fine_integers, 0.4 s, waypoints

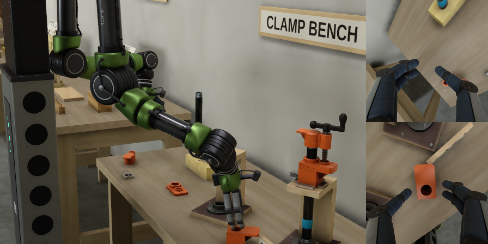R 355 -448 89, 18 -13 -97, -57 -82 0, 62, tips 0 -40 145, 12 39 146, -12 39 146. L 413 312 177, 41 12 -91, -73 -55 -40, 32, tips 0 25 145, 12 -24 146, -12 -24 146. Base. Camera -356 -1674 736, 39 88 -26, 91 -41 0
35501,-44767,8884,29128,-9177,3312,6166,0,-4018,14514,1151,3859,14640,-1151,3859,14640,41333,31216,17747,-24930,12885,-4504,3239,0,2511,14527,1152,-2438,14628,-1152,-2438,14628,0,0,0

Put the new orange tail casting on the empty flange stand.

35411,-44438,3946,29070,-9298,3404,6200,0,-3980,14495,1152,3893,14643,-1152,3893,14643,41340,31216,17751,-24925,12880,-4511,3250,0,2539,14533,1151,-2414,14601,-1152,-2414,14601,-17,-6,-6
